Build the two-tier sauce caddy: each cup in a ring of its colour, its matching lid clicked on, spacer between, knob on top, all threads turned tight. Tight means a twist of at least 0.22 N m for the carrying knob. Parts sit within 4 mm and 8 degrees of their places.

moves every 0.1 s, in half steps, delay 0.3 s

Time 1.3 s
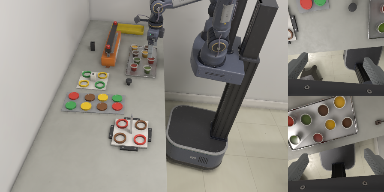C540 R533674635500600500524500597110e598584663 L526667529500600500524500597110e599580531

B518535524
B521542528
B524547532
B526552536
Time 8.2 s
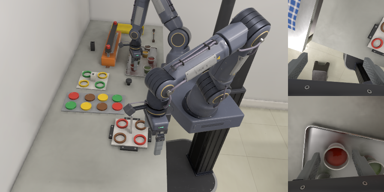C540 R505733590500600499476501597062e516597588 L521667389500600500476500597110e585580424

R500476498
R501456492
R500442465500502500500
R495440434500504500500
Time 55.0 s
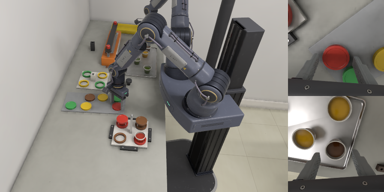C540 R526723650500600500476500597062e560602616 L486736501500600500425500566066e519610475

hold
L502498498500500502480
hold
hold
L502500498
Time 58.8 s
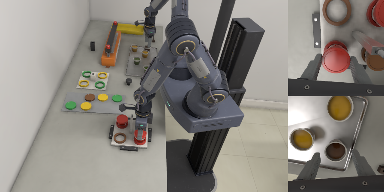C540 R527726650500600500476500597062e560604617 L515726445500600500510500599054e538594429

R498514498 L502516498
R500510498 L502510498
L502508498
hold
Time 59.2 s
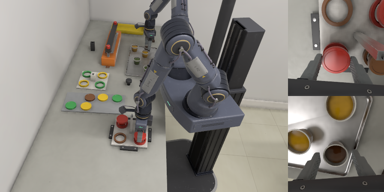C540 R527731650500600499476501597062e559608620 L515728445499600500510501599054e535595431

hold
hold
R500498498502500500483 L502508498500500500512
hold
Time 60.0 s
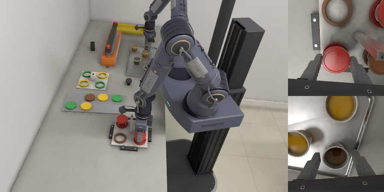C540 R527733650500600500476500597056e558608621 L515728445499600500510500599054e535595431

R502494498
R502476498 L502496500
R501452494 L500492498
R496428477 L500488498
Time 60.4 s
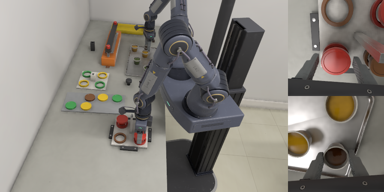C540 R527733650500600500476500597047e558608621 L515729445500600500510500599066e534596431

R488416455 L502486498
R480434427 L504484499
R474460406 L503482496
R470482395498500500500 L503480492500496500500
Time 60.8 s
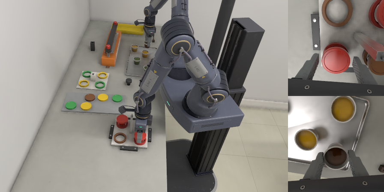C540 R526722647500600500476500597047e559602615 L515727445499600500510500599066e536595430

R469494391 L508482489500494500500
R470500391e482484475 L508484487500490500500
R469500391e483488479 L509488483500490500500e520496479
R469498391 L509492481502488500500e518498479
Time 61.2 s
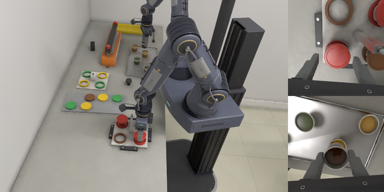C540 R520714627500600500476500597047e556591603 L516724444499600500509500600066e540593429

R469498389 L511496482502488500500
R470500391 L509496483500490500500
R468500393 L509498483500490500500
R468500393498500500500 L511498482500488500500
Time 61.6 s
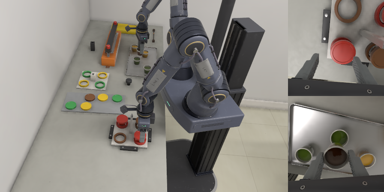C540 R513714604500600500476500597047e551588598 L517722440500600500501500600066e544591425

R470498393 L511496482500488500500
R470498391 L511496484500490500500
R470500393e436526505 L511496484500490500500
R468500393e429532502 L509498483500488500500
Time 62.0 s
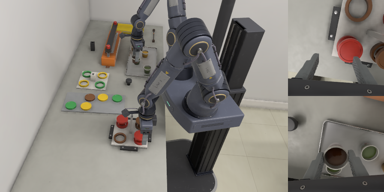C540 R506714581501600500475500597047e544588596 L519721437500600500493500600066e546590424

R469498391e421532490 L509496481500488500500
R469498389 L509496481500488500500
R470498393 L509496481500490500500
R472500394 L509498483500490500500
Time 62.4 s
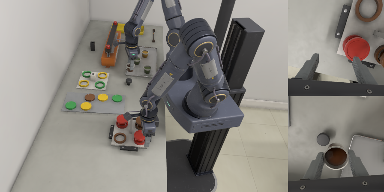C540 R499714558501600500475500597047e531593597 L521721433500600500484500599066e549590422

R477500390 L511498484500488500500
R483498389e429534441 L511496484500488500500
R489498388e436532436 L509496483500490500500
R496498388e442530427 L511496484500490500500
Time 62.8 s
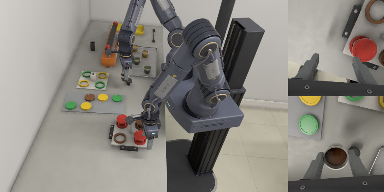C540 R492714535501600500475500597047e513600589 L523720429500600500476500597066e552589421

R503498391e451526420 L509496483500488500500
R507498392 L509496483500488500500
R507498390 L509498483500490500500
R507498390 L511498484500490500500
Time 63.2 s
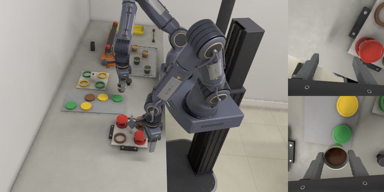C540 R490714511501600500475500597047e499606574 L524719426500600501468499595066e554589419

R507498390e479530413 L511496486500490500500
R510498388e483534410 L511496486500490500500
R509500392e491532411 L508496487500490500500
R507498390e498532406 L506496489500492500500
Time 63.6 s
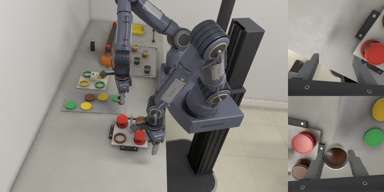C540 R491714487501600500476500597047e492611555 L526719422500600501461499592066e557588418

R507500392e504534409 L506498491500492500500
R509508394e508540410 L505498493
R507518404 L505498495498496500500
R505532438 L505498497498496500500
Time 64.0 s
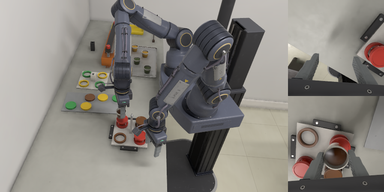C540 R493714463501600500476500597047e489618535 L527719419500600501455499589066e559588417

R503538474 L504498499
R501526494
hold
hold
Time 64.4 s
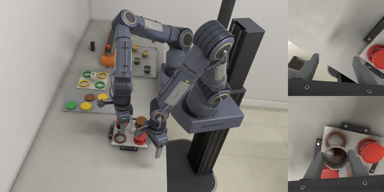C540 R494720446501600500476500597047e491627518 L528719417500600500452500588066e559588417

hold
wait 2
R501498506 L501498504
L501498506
hold
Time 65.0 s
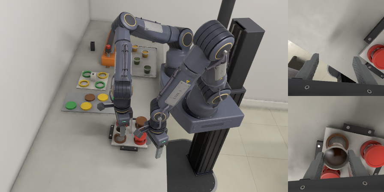C540 R494722445500600500476501597047e491629516 L528718417500600500452500588066e560588417

R502498502
hold
R502500502
R498516502
R495534503
R495542503
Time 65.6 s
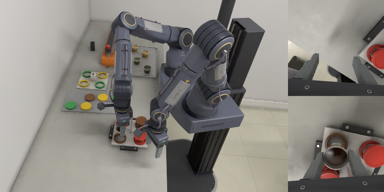C540 R494722446500600500476501597047e491629517 L528718418500600500452500588066e559588417

R498536502498500502500
R500522502
hold
hold
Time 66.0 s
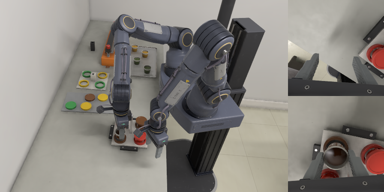C540 R493728446501600500476500597047e491632515 L528718418500600500452500588066e559588417

R502500502500500500512
hold
hold
hold
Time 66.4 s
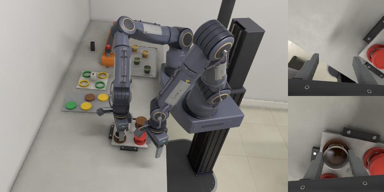C540 R493730446500600499476501597047e490633515 L528718418500600500452500588066e559588417

R502488502e497502504
R501468504e498490510
R497454520e497472526
R487452551500502500500e491462551
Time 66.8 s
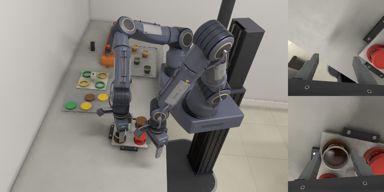C540 R493731446500600499476501597059e490633515 L528718418500600500452500588066e559588417

R476464581e485462574 L492500509
R470480602500504500500e482466588 L476500522
R469494606e486474589 L455502539
R468498610500504500500e490476592 L431506555
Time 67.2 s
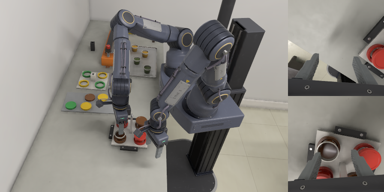C540 R491722453500600499476501597059e490628521 L528718418500600500452500588066e560588417

R468498610e496478591 L417508567
R468498610502502500500e502478590 L412508572
R471498607502504498500e507484587 L414508570
R471496607e511484587 L414506570
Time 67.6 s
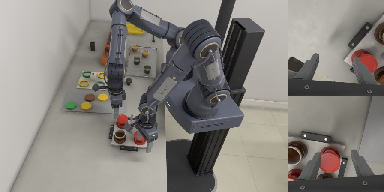C540 R484720475500600498479502598059e487621540 L516720427500600500452500588066e552589420

R469498608500502500500e517484586 L413506570
R469498606500502500500e520486581 L413508570
R469498604500504500500e525490578 L415508568
R469498608e529490576 L413508570
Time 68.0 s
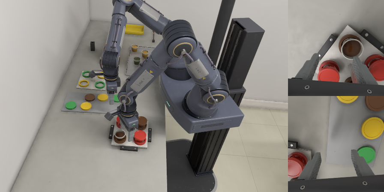C540 R477720498500600499481501598059e488617560 L497721442500600500452500588066e537595429

R471498607502504500500e530494570 L416508571
R469498606 L420506575
R469498606502504500500 L427508582
R469498606 L434508588
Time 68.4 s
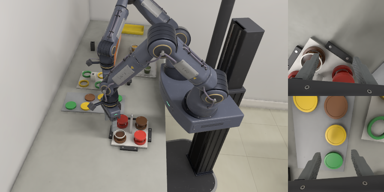C540 R470720521500600498483502598059e494614577 L479723457500600500452500588066e525602437

R469498606500502500500 L443508593
R469498606500502500500e531508554 L452508599
R469496606500504500500e530510550 L459508604
R469496604500504500500e527512543 L463506603
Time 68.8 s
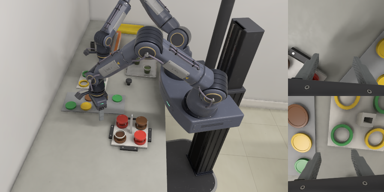C540 R463720544500600499485501599059e501612590 L463725475500600500452500588066e516611449

R469498606502504500500e524514539 L465508604
R469498606e520516536 L466508602
R469498604502502500500e516518533 L469506592
R470498602500504502500e513522531 L478504569
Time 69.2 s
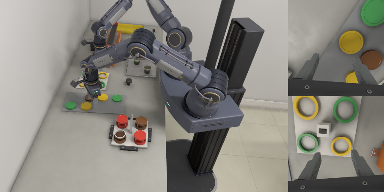C540 R456720567500600499487501599059e508614601 L454727497500600500452500588066e510621464

R469496604e509526528 L486502544
R469496604502504500500e506532525 L493500517
R471496605
R471498607502502500500
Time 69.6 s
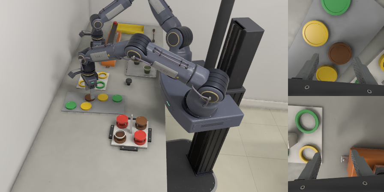C540 R449720590500600499490501599059e512617608 L448729515500600500452500588066e508633477

R469498606500502500500
R469498604500504500500
R469496606
R470496600502504502500
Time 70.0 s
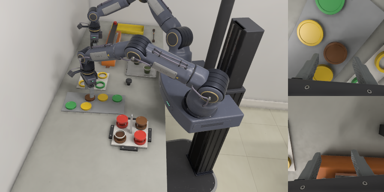C540 R442719612500600499491501600059e513624613 L447729516500600500452500588066e508636479

R471496592
R480498570
R488496543502502500500
R497496518
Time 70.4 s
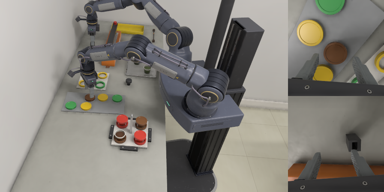C540 R436719635500600499494501600059e509635615 L447729516500600500452500588066e508635479

hold
R502498498
hold
hold
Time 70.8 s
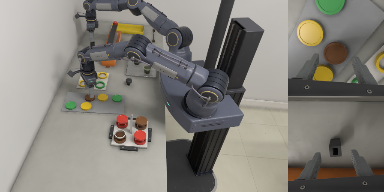C540 R433719643500600499495501600059e504644613 L447729516500600500452500588066e508635479

hold
R503496494 L503498496
R503496492
L503498496
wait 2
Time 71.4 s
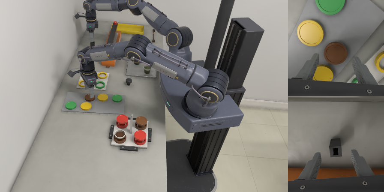C540 R433719642500600500495500600059e504643613 L447729516500600500452500588066e508635479

L504516499
L504534499
L504542499500498500500
L504534499
L504520499
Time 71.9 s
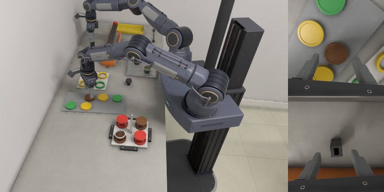C540 R433719642500600500495500600059e504643613 L447730515500600500452500588066e508636479

hold
hold
hold
L502498498500500500480
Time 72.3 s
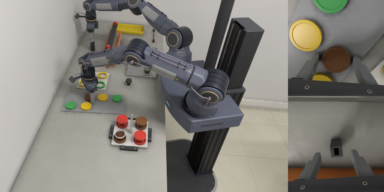C540 R433719642500600500495500600059e504643613 L448738515500600500451500587066e507641480

hold
hold
hold
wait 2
L505488497
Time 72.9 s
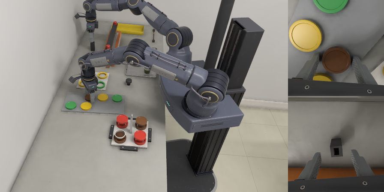C540 R433719642500600500495500600059e504643613 L448738515500600500451500587058e507641480

L505468495
L516456476
L536460445
L552470422
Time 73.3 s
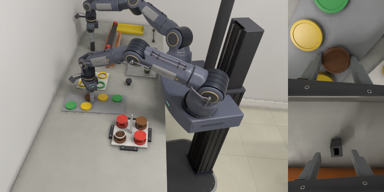C540 R433719642500600500495500600059e504643613 L448736515500600500451500587055e507640479

L558476411
L560482411e520438434
L561482409
L561482409
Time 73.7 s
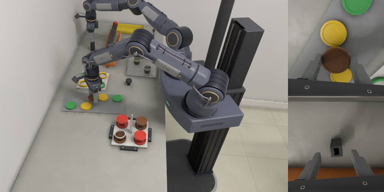C540 R433719642500600499495501600059e504643613 L456729503500600500451500587055e509626471

L560482411
L561482409
L558482411
L559482409
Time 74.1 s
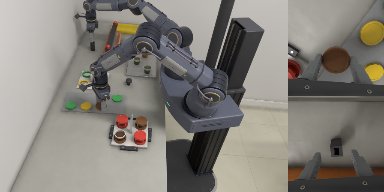C540 R433719642500600499495501600059e504643613 L468725484500600500451500587055e515612458

L558482411
L558482413
L560482411
L552484424
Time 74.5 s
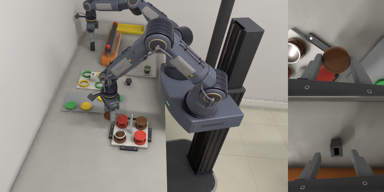C540 R433719642500600499495501600059e504643613 L480722465500600500451500587055e523602445

L538488444
L523492463
L511496484
hold
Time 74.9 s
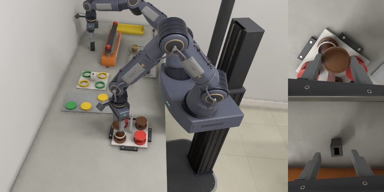C540 R433719642500600500495501600059e504643613 L491718448500600500451500587055e533596434

L502500500
hold
hold
R502502498500500500485 L500516500
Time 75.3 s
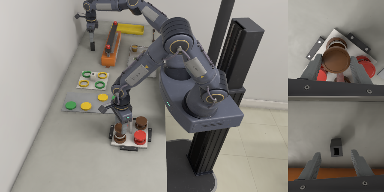C540 R433719642500600499495501600059e504643613 L493718445500600500451500587055e536594432

R504508499 L498534500
R504514499 L498544500500502502500
R504516501 L500542500
R504518501e503518505 L502538500
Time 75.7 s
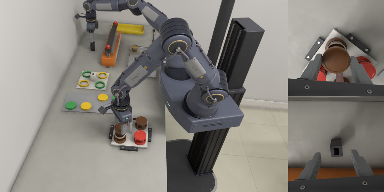C540 R433720642500600499495501600059e504643613 L493720446500600500451500587055e535595432

R504520499502498502500 L502528500e479522494
R504520499 L502520498e487518492
R502516498500500500500 L502520498e491518496
R498512498 L502514498502500498500e492512501
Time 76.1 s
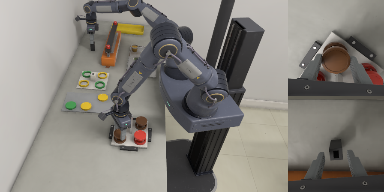C540 R433724642500600499495501600044e504646614 L492728446500600499452500588055e528600434

R498508498 L502508498e494506499
L502506498
R502498498
hold
